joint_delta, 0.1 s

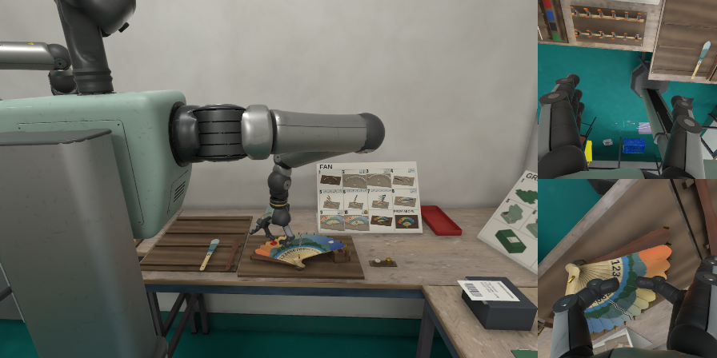R joints 79 68 -106 121 -64 -16 83, 394 -307 74, 5 8 -100, 55 83 9, 20, tips 0 -20 129, 23 101 131, 0 18 131, -23 103 129. L joints 161 55 -143 119 -84 36 -132, 418 358 416, -1 0 -100, 0 -100 0, 126, tips 0 76 145, 23 -74 147, 0 -74 147, -23 -74 147. Torso joints 821. Base. Camera -510 -392 632, 94 11 -33, 10 -99 -5

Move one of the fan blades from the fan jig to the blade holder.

R492574512476502516526499t500500500i500503497m500500500r500500501 L499499500500500500500500 B500500500
